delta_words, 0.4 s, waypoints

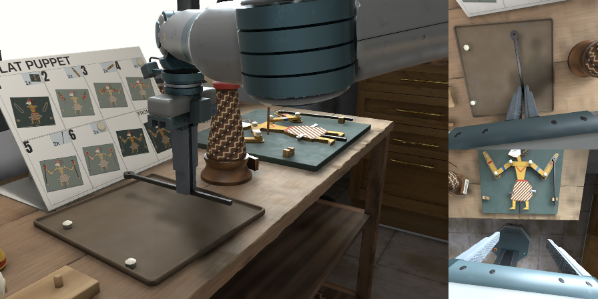R 395 79 1129, 0 100 0, 65 0 76, 128. L -67 301 726, 0 100 1, 55 0 84, 7. Base. Camera 365, 0 31 95, 100 0 0

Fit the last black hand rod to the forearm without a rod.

R right 0 tipaway 0 L right 120 up 33 near 117 ccw 21 close 7 B500500500
